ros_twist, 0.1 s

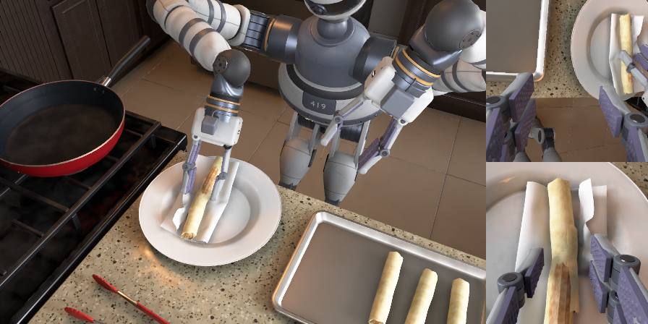R 555 -78 959, 61 3 -79, 18 -98 11, 43. L 493 167 1112, 26 -39 -89, 10 -90 42, 60. Camera 1048 256 1606, -64 -32 -70, -45 89 0

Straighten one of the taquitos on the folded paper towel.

right_twist: {linear: {x: -0.012, y: -0.001, z: 0.153}, angular: {x: 0.00, y: 0.00, z: 0.00}}
right_gripper: {position: 0.061}
left_twist: {linear: {x: 0.000, y: 0.000, z: 0.000}, angular: {x: 0.00, y: 0.00, z: 0.00}}
left_gripper: {position: 0.060}
